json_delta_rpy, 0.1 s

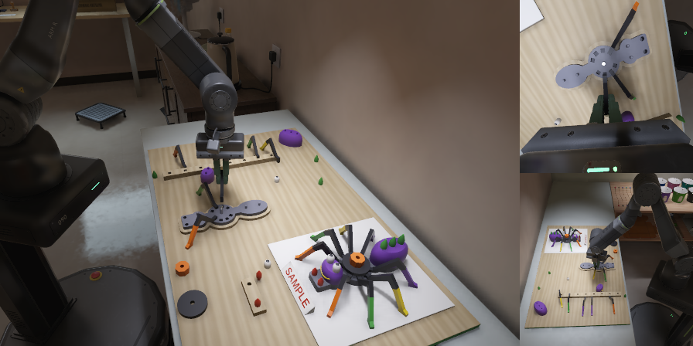R 495 121 890, 0 0 -100, -98 -22 0, 7. Base. Camera 708 -548 1399, -14 81 -57, 98 19 2

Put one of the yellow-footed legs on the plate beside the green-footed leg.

{"arm": {"position": {"x": 0.0, "y": 0.6, "z": -1.3}, "grip": 0.00}}
